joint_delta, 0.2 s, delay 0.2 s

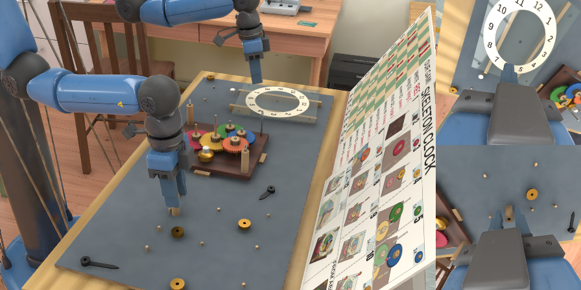R joints 8 10 91 0 -96 -8, 507 -284 58, 9 0 -100, 0 -100 0, 29. L joints 2 13 92 1 -95 18, 546 216 90, 18 0 -98, 33 -94 6, 0. Torso joints 801. Base. Camera 822 -965 685, -26 79 -56, 95 31 0

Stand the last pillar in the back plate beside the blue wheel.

R501498493501510499471 B500500500
